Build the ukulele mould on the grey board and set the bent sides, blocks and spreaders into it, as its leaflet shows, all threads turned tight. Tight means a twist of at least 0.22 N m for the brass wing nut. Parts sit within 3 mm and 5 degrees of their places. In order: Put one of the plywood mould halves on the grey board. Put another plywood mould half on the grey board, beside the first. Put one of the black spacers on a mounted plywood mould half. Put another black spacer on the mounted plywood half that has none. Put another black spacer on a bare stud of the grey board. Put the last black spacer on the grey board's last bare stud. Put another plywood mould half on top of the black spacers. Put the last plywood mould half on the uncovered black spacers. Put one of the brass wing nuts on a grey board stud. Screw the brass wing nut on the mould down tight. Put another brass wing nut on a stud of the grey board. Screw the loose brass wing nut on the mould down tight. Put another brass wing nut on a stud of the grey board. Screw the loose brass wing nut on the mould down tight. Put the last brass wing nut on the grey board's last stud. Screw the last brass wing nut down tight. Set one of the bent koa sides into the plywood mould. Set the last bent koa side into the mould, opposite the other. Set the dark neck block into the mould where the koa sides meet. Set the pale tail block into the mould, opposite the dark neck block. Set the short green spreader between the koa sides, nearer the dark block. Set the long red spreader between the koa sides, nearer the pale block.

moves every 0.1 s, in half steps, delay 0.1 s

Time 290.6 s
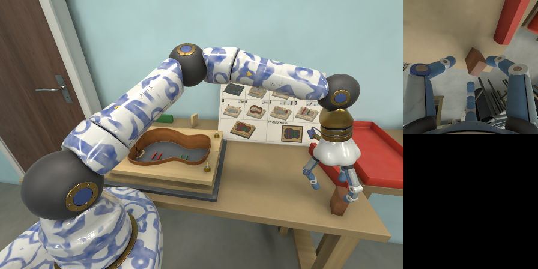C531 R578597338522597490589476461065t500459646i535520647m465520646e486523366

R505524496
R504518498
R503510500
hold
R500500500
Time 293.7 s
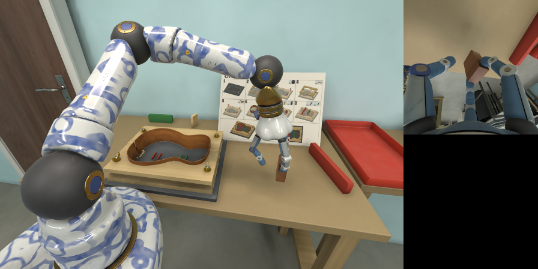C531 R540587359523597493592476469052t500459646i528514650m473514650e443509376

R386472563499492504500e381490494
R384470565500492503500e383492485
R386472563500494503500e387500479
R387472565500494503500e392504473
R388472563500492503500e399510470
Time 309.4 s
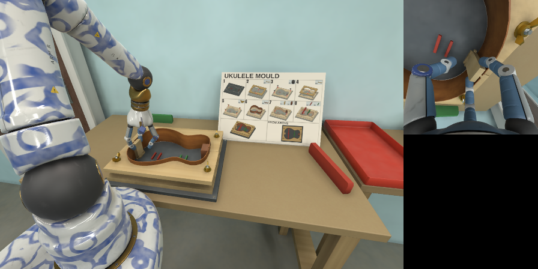C531 R432597401478597504404477518047t500461647i526511650m475511650e420482344

R506500499t500499500i501501500m499500500
R506500499t500498500i501501500m499501500
R506500499t500497500i502501499m498501499e494502501
R506500499t500496500i502501499m498502499e494502501
R504500498t500492500i507506498m493506498e497500500
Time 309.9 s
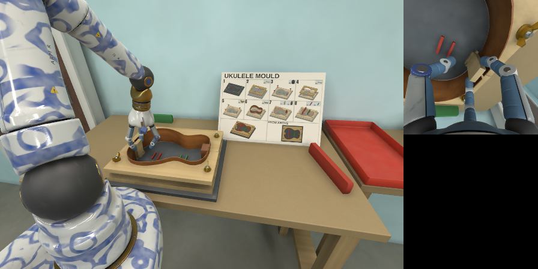C531 R433597401478597504404477517051t500459647i528512650m472512650e420482344

R504498498i509508498m491508498
R503492500t500497500i506507498m493507498
R500482500t500501500i502504498m497504498
R500466500t500503500i499501499m500501499
R500454500t500504500
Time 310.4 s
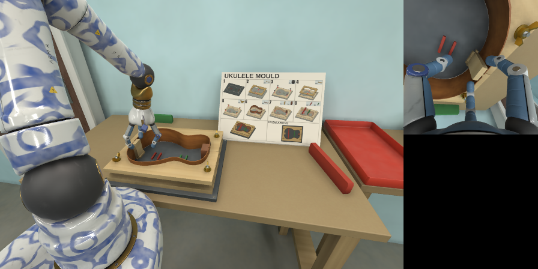C531 R433595401478597504404477517068t500454647i535520647m465520647e420482343

R500456500500502500500t500505500m501500500
R500464500t500505500
R500480500t500504500
hold
hold
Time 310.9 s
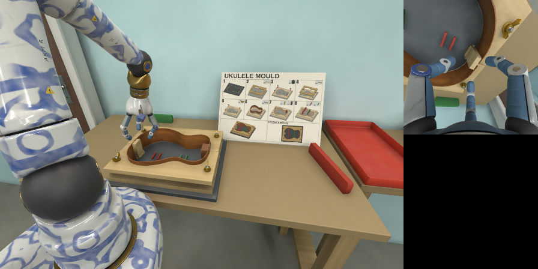C531 R434586401478597504404477518063t500460647i534520647m466520647e423478336

hold
R499494517501502498500t500503500i497498500m503498500
R501490538502508497500t500509500i492496500m508496500
R501494571502516494500t500503499i497498499m503498499
R502500600502522494500t500510497i488493496m512493496e459540570
R502508622503526492500t500504500i497498500m503498500e455556584
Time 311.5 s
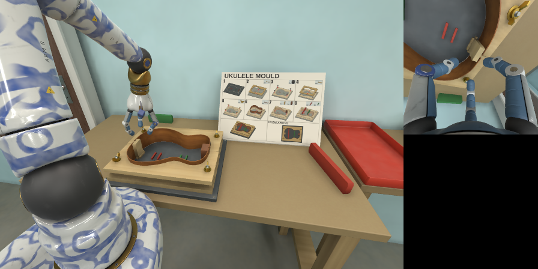C531 R434585408480598506405479523051t500467647i529517647m471517647e420481341

R501516630506528492500i497498501m503498501e463566588
R502520632507528490500t500501502i500500502m500500502e473572585
R502522632509528492500t500507498i490495497m510495497e481576581
R500522631510530493500t500501500i499500500m501499500e490582578
R502522632510530493500e499590577
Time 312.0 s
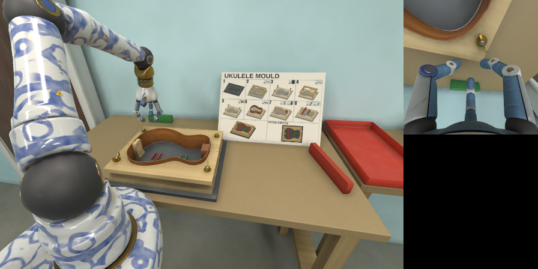C531 R434589442490599512412485545039t500472647i524514646m476514646e411498363

R501520630509528495500e511596574
R501520620511526496500
R500516591510520497500m499501500
R499510560508512499500
R500504530506506499500
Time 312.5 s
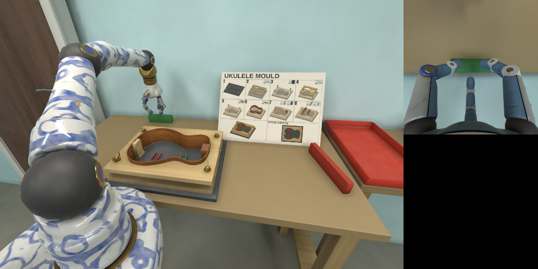C531 R434594472499598519424487563040t500472647i524514647m476513647e415522381

R501500511
hold
hold
R499506502
R499516504503500500500
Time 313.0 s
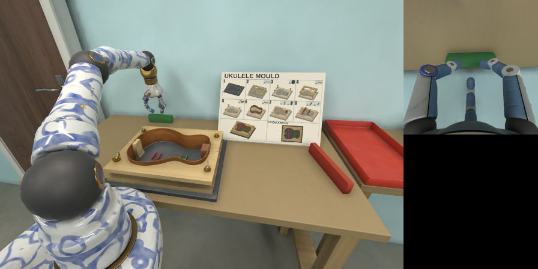C531 R435594476500598521425486565040t500472647i524514647m476514646e417526383

R501530508
R500538510503500500500
R501540511503500500500
R500538510
R500530510
